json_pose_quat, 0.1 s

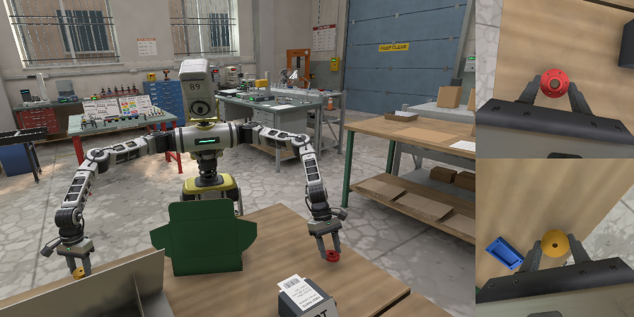R 515 -501 870, 5 -2 -100, -43 -90 0, 51. L 641 367 874, 40 10 -91, 25 -97 0, 53. Base. Camera 1390 -75 1541, -93 16 -34, 18 98 -5
{"right": {"position": [0.515, -0.501, 0.870], "rotation": [0.007, 0.975, -0.218, 0.027], "gripper": 0.051}, "left": {"position": [0.641, 0.367, 0.874], "rotation": [0.025, -0.970, -0.123, -0.208], "gripper": 0.053}, "base": [0.000, 0.000, 0.000]}

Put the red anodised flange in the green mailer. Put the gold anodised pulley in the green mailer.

{"right": {"position": [0.515, -0.501, 0.900], "rotation": [0.007, 0.975, -0.218, 0.026], "gripper": 0.040}, "left": {"position": [0.637, 0.366, 0.902], "rotation": [0.025, -0.970, -0.124, -0.207], "gripper": 0.043}}
